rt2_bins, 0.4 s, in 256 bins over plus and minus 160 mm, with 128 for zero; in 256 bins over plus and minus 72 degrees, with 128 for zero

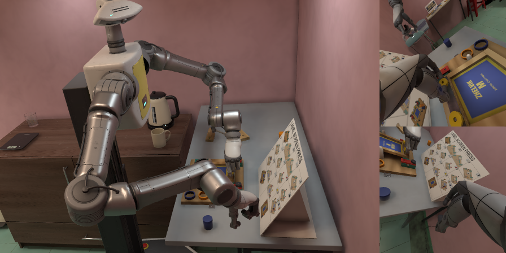R 465 -441 151, 0 -1 -100, 74 67 0, 17, tips 16 27 122, 17 75 123, 7 47 80, -11 43 71. L 454 -65 77, 1 2 -100, 9 100 2, 8, tips 17 -35 122, 19 -69 123, 7 -48 68, -11 -47 60. Base. Camera 400 -1259 922, -7 89 -45, 99 3 -11

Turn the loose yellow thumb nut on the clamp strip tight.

0 128 128 128 128 128 128 213 128 128 128 128 128 128 128 128 128 128 128 128 126 127 128 128 128 73 255 128 128 128 128 128 128 128 128 128 128 128 128 128 128 128
